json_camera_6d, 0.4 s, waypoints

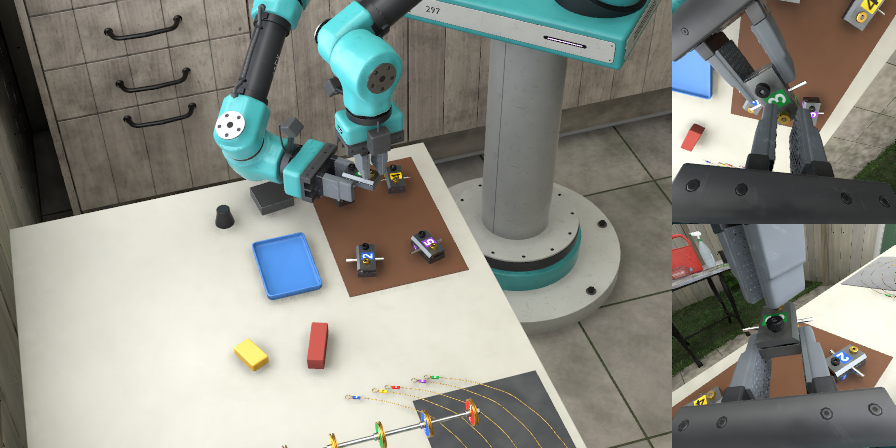R 26 -67 1819, 89 29 -36, -46 62 -63, 30. L 55 -94 1772, 4 73 68, 93 -28 24, 16. Camera 2051, -5 -73 -68
{"right": {"position": [0.026, -0.067, 1.819], "rotation": [-0.046, -0.726, -0.686, -0.460, 0.625, -0.631], "gripper": 0.030}, "left": {"position": [0.055, -0.094, 1.772], "rotation": [-0.372, -0.620, 0.691, 0.927, -0.284, 0.244], "gripper": 0.016}}

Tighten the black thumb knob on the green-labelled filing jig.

{"right": {"position": [0.026, -0.068, 1.819], "rotation": [-0.035, -0.726, -0.686, -0.460, 0.621, -0.634], "gripper": 0.000}, "left": {"position": [0.046, -0.099, 1.773], "rotation": [-0.930, -0.218, 0.296, 0.364, -0.645, 0.671], "gripper": 0.020}}
